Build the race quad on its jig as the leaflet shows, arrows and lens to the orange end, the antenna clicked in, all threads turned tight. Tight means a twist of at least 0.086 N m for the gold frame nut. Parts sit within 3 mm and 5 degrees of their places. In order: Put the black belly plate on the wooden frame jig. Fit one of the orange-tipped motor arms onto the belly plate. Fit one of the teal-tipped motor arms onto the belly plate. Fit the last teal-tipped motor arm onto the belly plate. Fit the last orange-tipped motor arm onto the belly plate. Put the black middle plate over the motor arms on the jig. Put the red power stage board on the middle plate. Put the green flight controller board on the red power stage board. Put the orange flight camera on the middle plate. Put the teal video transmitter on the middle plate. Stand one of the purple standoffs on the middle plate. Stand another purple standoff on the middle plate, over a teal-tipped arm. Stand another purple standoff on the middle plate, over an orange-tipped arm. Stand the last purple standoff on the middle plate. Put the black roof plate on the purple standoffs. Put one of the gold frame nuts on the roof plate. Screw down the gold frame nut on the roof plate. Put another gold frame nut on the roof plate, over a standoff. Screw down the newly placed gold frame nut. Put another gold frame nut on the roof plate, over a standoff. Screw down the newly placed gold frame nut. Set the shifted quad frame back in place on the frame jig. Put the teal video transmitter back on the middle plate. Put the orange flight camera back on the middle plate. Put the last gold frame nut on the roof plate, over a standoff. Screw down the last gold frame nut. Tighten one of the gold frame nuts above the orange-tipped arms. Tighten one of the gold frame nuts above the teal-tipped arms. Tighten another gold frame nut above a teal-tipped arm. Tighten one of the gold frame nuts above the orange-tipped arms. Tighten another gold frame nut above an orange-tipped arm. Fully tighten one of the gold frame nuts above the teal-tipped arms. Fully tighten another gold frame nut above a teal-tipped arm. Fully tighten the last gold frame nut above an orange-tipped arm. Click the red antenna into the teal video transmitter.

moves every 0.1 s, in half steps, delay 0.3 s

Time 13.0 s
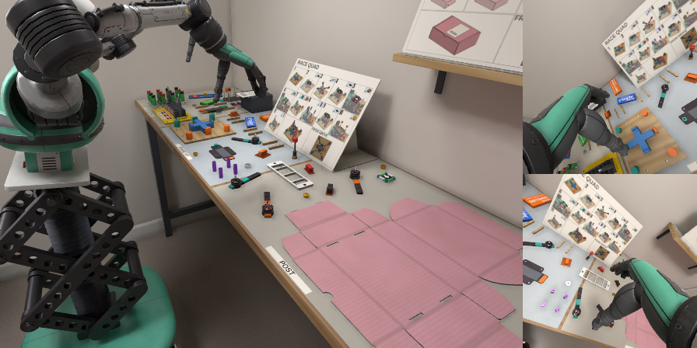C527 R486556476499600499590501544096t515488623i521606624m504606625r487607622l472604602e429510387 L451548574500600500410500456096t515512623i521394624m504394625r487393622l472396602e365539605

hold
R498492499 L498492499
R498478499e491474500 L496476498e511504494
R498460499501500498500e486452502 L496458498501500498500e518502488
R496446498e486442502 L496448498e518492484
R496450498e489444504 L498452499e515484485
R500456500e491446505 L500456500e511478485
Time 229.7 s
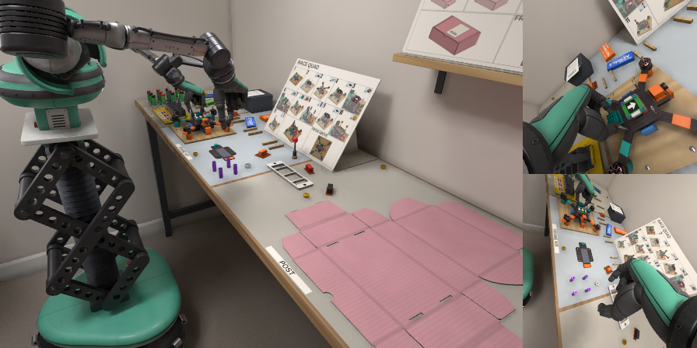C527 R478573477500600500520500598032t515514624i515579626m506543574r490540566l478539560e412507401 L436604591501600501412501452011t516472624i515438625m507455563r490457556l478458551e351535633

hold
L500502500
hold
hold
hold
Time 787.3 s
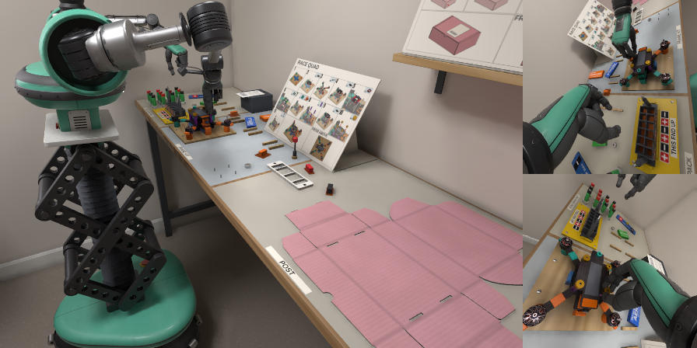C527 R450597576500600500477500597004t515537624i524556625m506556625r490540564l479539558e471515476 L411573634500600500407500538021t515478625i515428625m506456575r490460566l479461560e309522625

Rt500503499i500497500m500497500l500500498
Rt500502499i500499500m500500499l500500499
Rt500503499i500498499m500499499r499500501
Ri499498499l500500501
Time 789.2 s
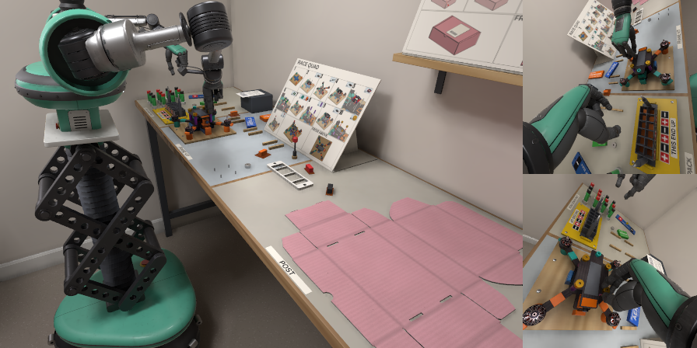C527 R451597576500600500478500597003t515537624i525555626m505553625r490541564l479539558e471515476 L411573634500600500407500538021t515478625i515428625m506456575r490460566l479461560e309522625

Ri499500500m501501500
Rt500502500
Rt500503500i499498500m500499500
Rt500502500i499500500m500501500
hold
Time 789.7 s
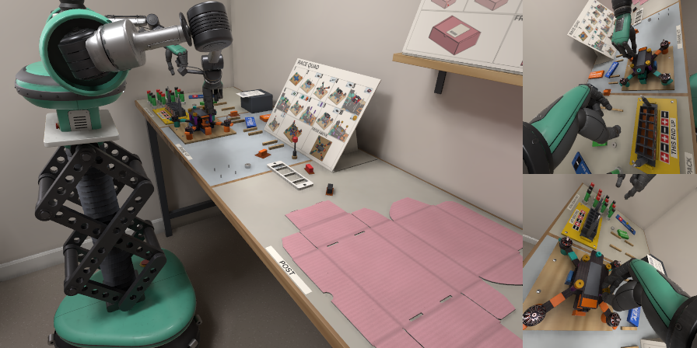C527 R450597576500600500478500597002t515537624i524555625m506554625r490541564l479539558e471515476 L411573634500600500407500538021t515478625i515428625m506456575r490460566l479461560e309522625

hold
R500502500498524499500e494484511
R500504500498548499500e498490504 Le502500501
R500504500500558500500e505526494
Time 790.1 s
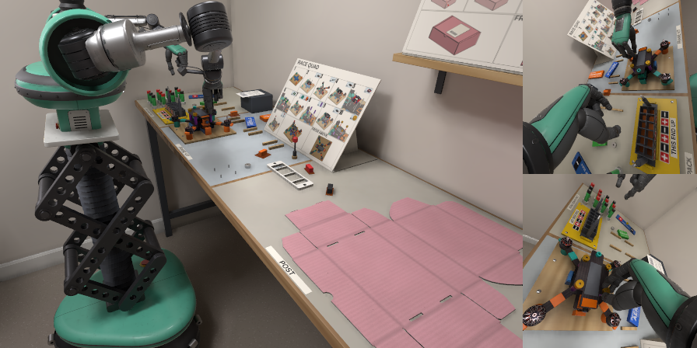C527 R450597576500600500477500597005t515536625i524556626m506556625r490541564l479539558e471515476 L411573634500600500407500538021t515478625i515428625m506456575r490460566l479461560e309522625

R502504501502548501500e508544493
R504504502502526501500
R504504500500510500500
hold
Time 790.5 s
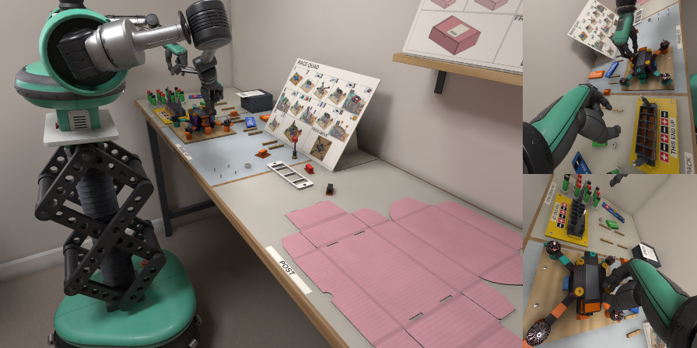C527 R450597576500600499504501600007t514536625i524557626m506558626r490541564l479539558e471515476 L410573634500600500407500538021t515478625i515428625m506456575r490460566l479461560e309522625

Ri500499499
hold
Rt500502499
R500500500t500498500i500502500m500503500r500500501l500500501
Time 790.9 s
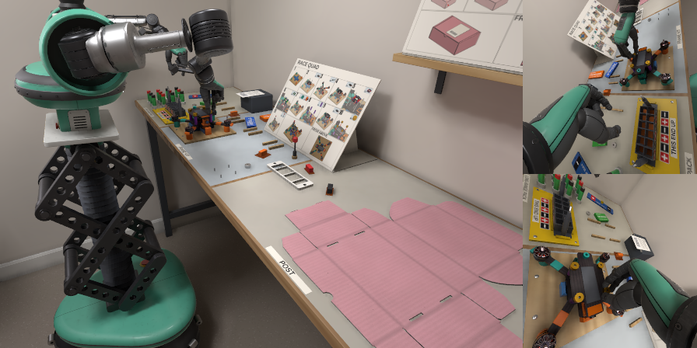C527 R450597576500600500516500599006t515536625i524557626m506557625r490541564l479539558e472518476 L411573634500600500407500538021t515478625i515428625m506456575r490460566l479461560e309522625

Rt500494500i500506500m500506500
R502496501t500493500i499507500m500507500r500500502l500500501
hold
R502496501
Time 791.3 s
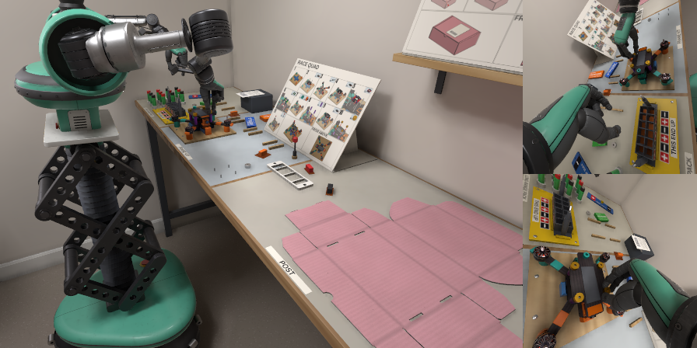C527 R450597576500600500516500599007t515536624i524558625m506558625r490541564l479539558e472518476 L411573634500600500407500538021t515478625i515428625m506456575r490460566l479461560e309522625

R500496500i500501500
hold
hold
R500500500500484500500
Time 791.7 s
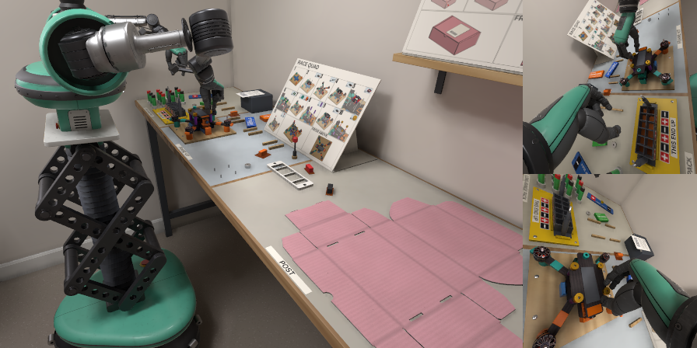C527 R450597576500600500516500599020t515529624i523565625m506565625r490540566l478539559e472518476 L411573634500600500407500538021t515478625i515428625m506456575r490460566l479461560e309522625

R500500500500466500500
R503500499500452500500
R500498500500440500500
R502498501501434498500e505546494
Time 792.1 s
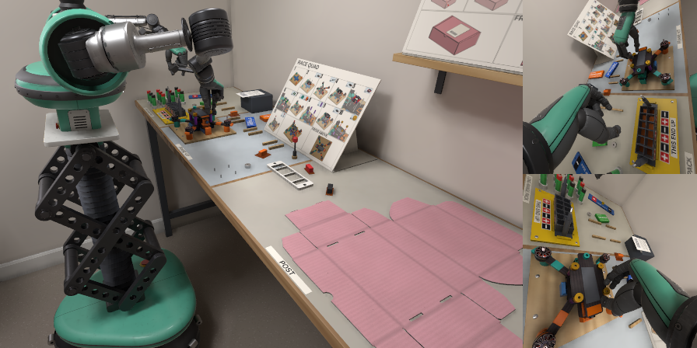C527 R450597576500600500512500599021t515529624i523565625m506565625r490540566l478539559e472518475 L411573634500600500407500538021t515478625i515428625m506456575r490460566l479461560e309522625

R500500500500430500500
R501500498500436500500
R498500499500448500500
R498502499500468500500
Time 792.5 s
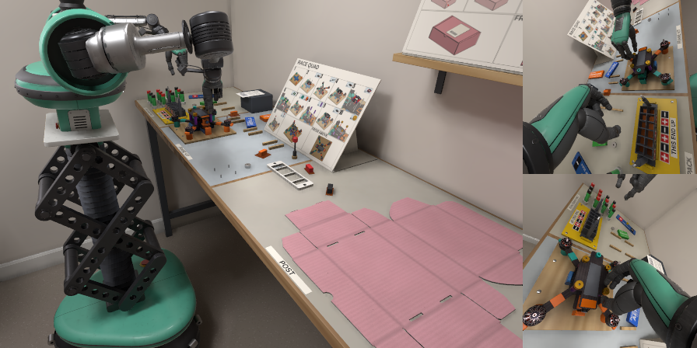C527 R450596576500600500471500596021t515529624i523565625m506565625r490540566l478539559e473521475 L411573634500600500407500538021t515478625i515428625m506456575r490460566l479461560e309522625

R497506501
R500506500
hold
R501502498
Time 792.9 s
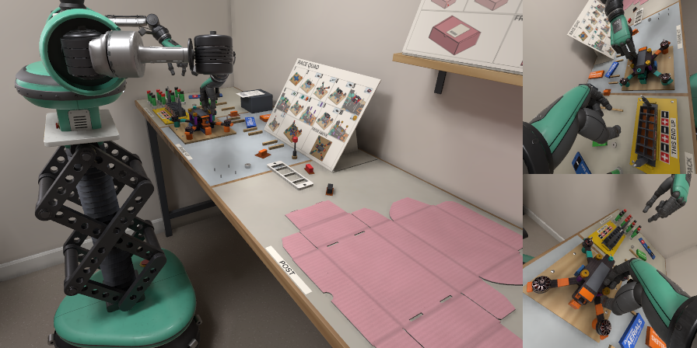C527 R450597576500600500438500579021t515529624i523565625m506565625r490540566l478539559e472531477 L411573634500600500407500538021t515478625i515428625m506456575r490460566l479461560e309522625

hold
Rt500501500m500499500
Rt500505500i500496500m500495500
Rm500495500
Rt500505500i500495500m500495500
Rt500505500i500495500m500496500
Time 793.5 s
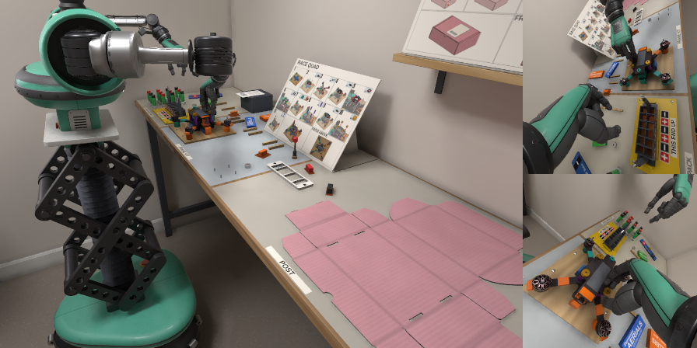C527 R450597576500600500438500578021t515529624i523565625m506565625r490540566l478539559e472532477 L411573634500600500407500538021t515478625i515428625m506456575r490460566l479461560e309522625

Rt500504500i500494500
Rt501508497i499495498m500496498r500500499
R500504500500498500500t502519493i498490496m500491496r500500497l501500498
Rt502524490i498489495m499489494
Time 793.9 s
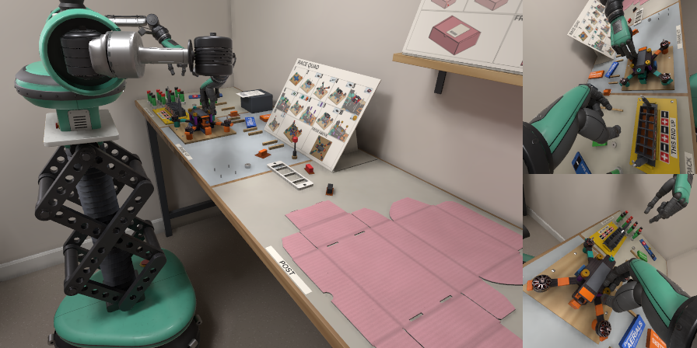C527 R450597576500600500438500578011t515534625i524561626m506559626r490540566l478539559e472532477 L411573634500600500407500538021t515478625i515428625m506456575r490460566l479461560e309522625

Rt502522490i498490496m499489495r500500497l501500497
Rt502523490m500490495r500500497
Rt502520491m501496498r500500497l501501498
Rt501517492i498490496m501500500r500500497l500500498
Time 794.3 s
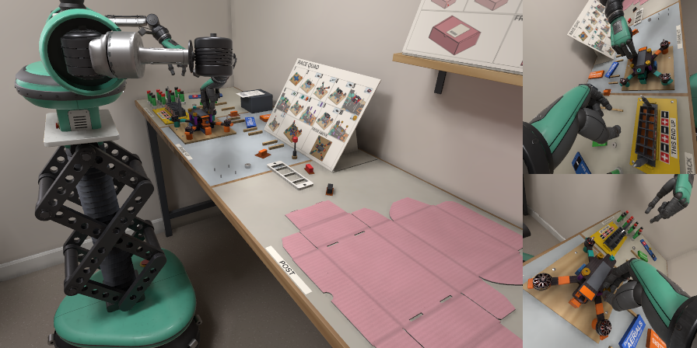C527 R451597576500600500437500578000t516541623i524556624m505553624r490540564l479539558e472532477 L411573634500600500407500538021t515478625i515428625m506456575r490460566l479461560e309522625

R496500507500520500500t499510496i499495499m501506504r500500497l500500498
R497500510501548498500t498505499i500498500m501508506l500500498e503456486
R498500508501566498500t497501500i500501501m501510507r500501497l500501498e500430491
R500500509500570500500t497500500i500502501m501511507l500501498e496432498
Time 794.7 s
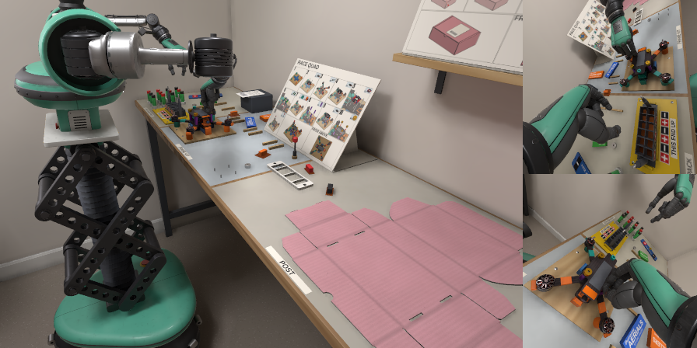C527 R451597575500600500437500578000t518546621i522553623m505541617r490540560l479540555e472532477 L411573634500600501407500538021t515478625i515428625m506456575r490460566l479461560e309522625

R497504510501568503500t498497501m501510504r499501499l500501499e497470501
R498504508501568503500t498498501m501508505r499501501e502520496
R498502508502552501500i500499500r500500502l501500502e504536497
R499502506503526499500t497501500m501511505r500500503l501499503
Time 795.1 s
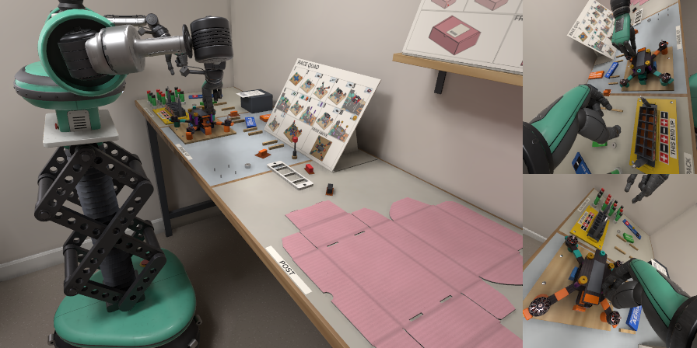C527 R450597575501600499474501597000t517545622i523554625m505544620r490541557l479540552e472521475 L410573633500600501407500538021t515478625i515428625m506456575r490460566l479461560e309522625

Rt497500500i499498500m501511504r500499504l501499503
Rl501499503
R494504503r500500503
R495504502r500500502l501500502
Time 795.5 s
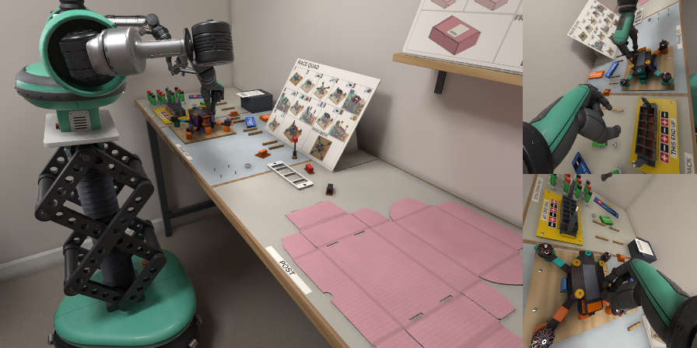C527 R451597575500600500509500600000t517538625i525558626m505546622r490541559l478540554e473524473 L411573634500600500407500538021t515478625i515428625m506456575r490460566l479461560e309523625

hold
Rt500504499m501498500
hold
Ri499498499
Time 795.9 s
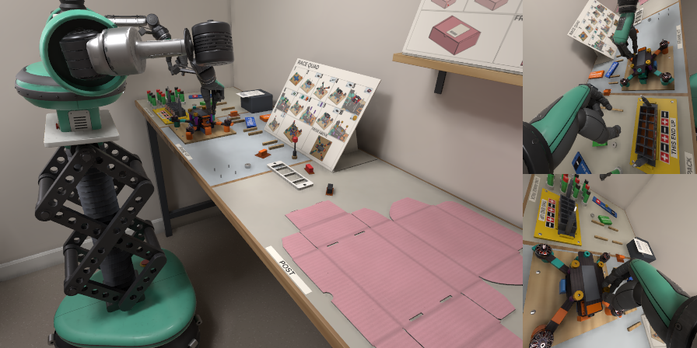C527 R451597576501600501510499600004t515537625i525557626m506555625r490541563l479539557e473524473 L411573634500600500407500538021t515478625i515428625m506456575r490460566l479461560e309522625

Rt500501499i499500499m500502500r500500501
R495502502t500495500i499504500m500507501r500500502l500499501
R495498502t500492500i499507500m500511501l500499502
R497494501t500492500m501509500
Rt500495500
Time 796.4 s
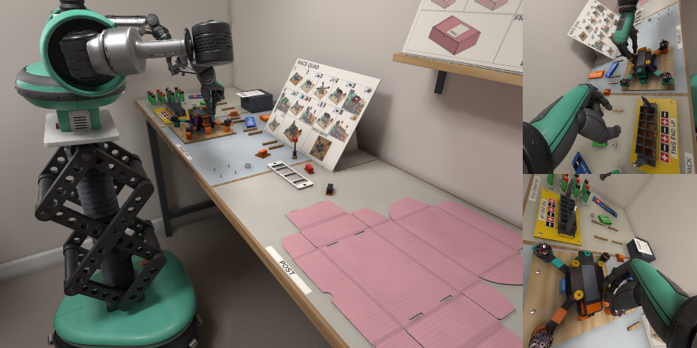C527 R451597576501600500510499600004t515537624i525558626m506554625r490540564l479540558e473524473 L411573634500600500407500538021t515478625i515428625m506456575r490460566l479461560e309522625

Rm500502500
hold
hold
R498500499500480500500
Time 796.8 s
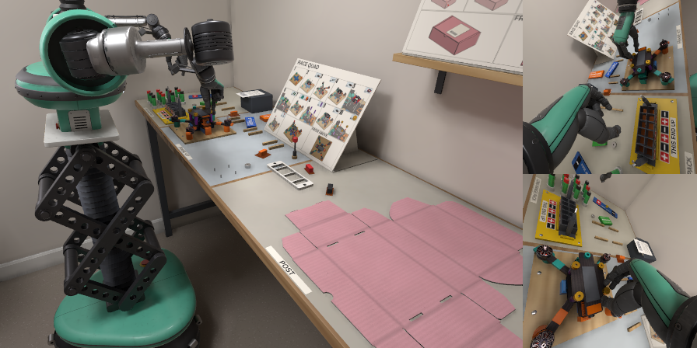C527 R450596576500600500509500600020t515529624i524565626m506564625r490541566l479539560e473524473 L410573634500600500407500538021t515478625i515428625m506456575r490460566l479461560e309522625

R498500499500458500500
R502498501500444500500
R502498501500436500500
R500500500500434500500e500552504
R500500500500440500500
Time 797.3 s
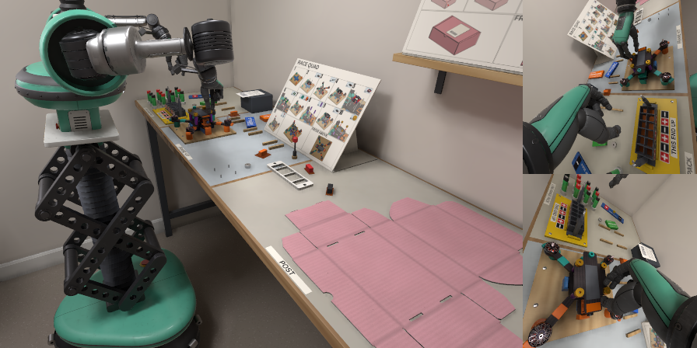C527 R450596576500600500494500600021t515529624i524565626m506565625r490541566l479539560e473523473 L411573634500600500407500538021t515478625i515428625m506456575r490460566l479461560e309522625

R500502500500452500500
R498504499500474500500
R500506500
hold
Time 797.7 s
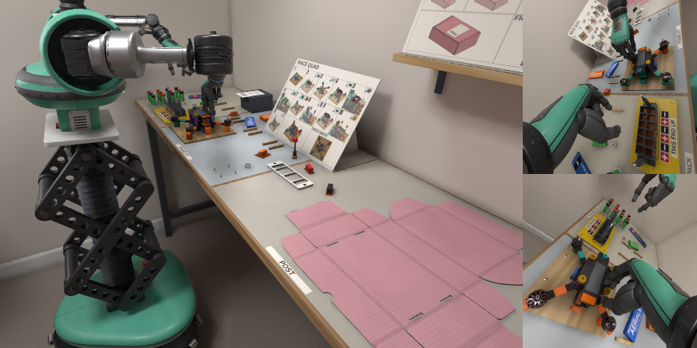C527 R450596576500600500451500587021t515529624i524565626m506565625r490541566l479539560e473531474 L411573634500600500407500538021t515478625i515428625m506456575r490460566l479461560e309522625

hold
hold
Rt500505500i500495500m500496500
R501500503t500506500i500494500m500495500
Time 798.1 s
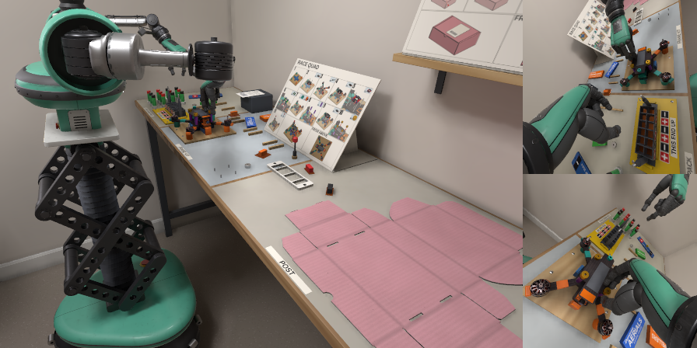C527 R450597576500600500442500581021t515529624i524565626m506565625r490541566l478539560e472534476 L410573634500600500407500538021t515478625i515428625m506456575r490460566l479461560e309522625

Ri500493500m500494500
Rt500503500i500497500m500498500
Rt501506499i499496499m500497499l501500499
R500502500500504500500t500503500m500498500
R500502500500532500500t501505499i500496499m500497499
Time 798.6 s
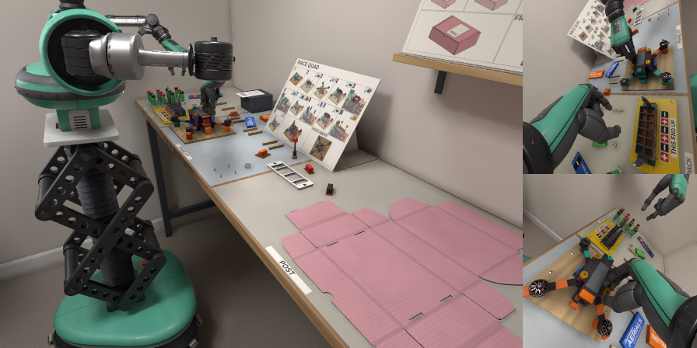C527 R450597576500600500442500581011t515533625i524560626m506560626r490541566l478539560e472534476 L410573634500600500407500538021t515478625i515428625m506456575r490460566l479461560e309522625

R500500500500562500500t501511496i499494498m500495498r500500498l500501498
R501500498500574500500t502517494i499492497m500492496r500500497l501500497e503462481
R498500499500574500500t501513496m500494498l501500497e501498485
R496500503502570501500r500500497l501501498e499542488
